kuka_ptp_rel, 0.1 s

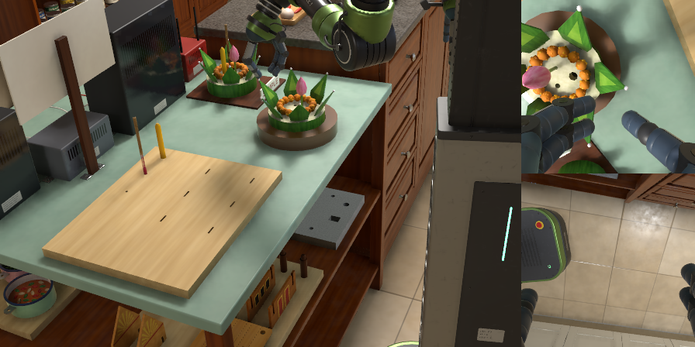R joints -28 45 35 19 -116 31, 563 71 188, 0 0 -100, 100 0 0, 126, tips 0 -75 146, 12 74 147, -12 74 147. L joints 35 6 98 -42 -102 -95, 385 521 197, 2 3 -100, -63 78 1, 23, tips 0 21 145, 12 -20 146, -12 -19 146. Torso joints 804. Base. Camera -1114 174 896, 81 21 -55, 20 -98 -7

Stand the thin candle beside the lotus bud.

L: PTP_REL {A1 3.73, A2 1.67, A3 -2.01, A4 0.24, A5 0.63, A6 -0.43}
L: GRIP(22.9)
L: SET_index({index_x 0.0, index_y -1.4, index_z 0.8})
L: SET_middle({middle_x 0.0, middle_y -1.9, middle_z -0.6})
